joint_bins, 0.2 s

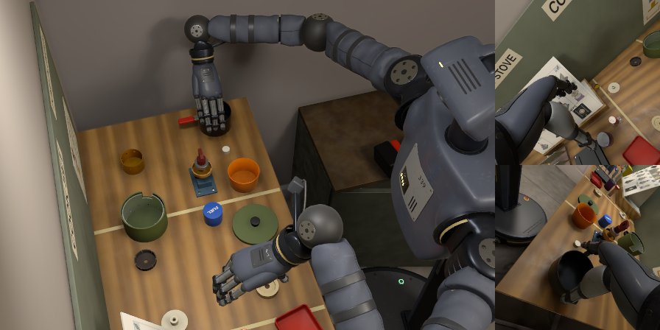R joints 55 61 -50 57 107 -97 -104, 495 -477 58, 0 -2 -100, -10 99 -2, 96, tips 16 4 127, 23 123 116, 4 113 125, -14 126 113, -28 104 102. L joints 100 52 -69 122 76 -98 66, 480 185 329, 0 0 -100, -100 0 0, 96, tips 15 12 123, 21 -106 124, 4 -106 125, -13 -107 122, -28 -104 102. Torso joints 702. Base. Camera 561 717 1425, -8 -58 -81, -99 12 1

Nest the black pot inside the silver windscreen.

128 128 128 128 128 128 128 244 128 129 128 128 128 128 128 124 129 128 128 128 128 128 128 128 128 128 128 128 128 128 255 128 128 128 128 128 128 128 128 128 128 128 128 128 128 128 128 128 128 128
